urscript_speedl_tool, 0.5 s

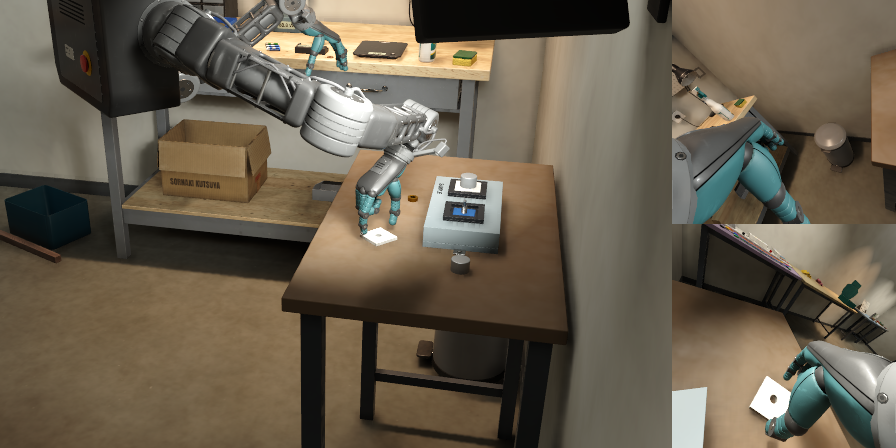R 95 708 1516, 0 100 -1, -79 0 -61, 41, tips 15 9 125, 15 85 126, 6 43 74, -10 40 66. L -19 553 2159, 0 100 0, -82 0 -57, 96, tips 15 12 123, 21 -106 124, 4 -106 125, -13 -107 122. Base. Camera 740, 0 42 91, 100 -1 0

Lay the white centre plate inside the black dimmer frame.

speedl(in_tool([0.002, 0.001, 0.006, 0.00, 0.00, 0.02]), a=5) # right
rq_move(148) # right
set_thumb([0.000, 0.000, 0.000]) # right
set_index([0.000, 0.000, 0.000]) # right
set_middle([0.000, 0.000, 0.000]) # right
set_ring([0.000, 0.000, 0.000]) # right
speedl(in_tool([0.000, 0.000, 0.000, 0.00, 0.00, 0.00]), a=5) # left
rq_move(0) # left
set_thumb([0.000, 0.000, 0.000]) # left
set_index([0.000, 0.000, 0.000]) # left
set_middle([0.000, 0.000, 0.000]) # left
set_ring([0.000, 0.000, 0.000]) # left
set_base([0.000, 0.000, 0.000])
